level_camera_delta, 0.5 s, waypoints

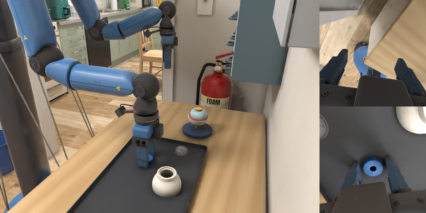R -39 455 624, -1 100 0, -31 0 -95, 50. L 31 304 1127, 0 100 0, 6 0 -100, 94. Base. Camera 473, 0 42 91, 100 0 0

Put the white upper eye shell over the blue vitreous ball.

R500500500500500500483 L500500500 B500500500
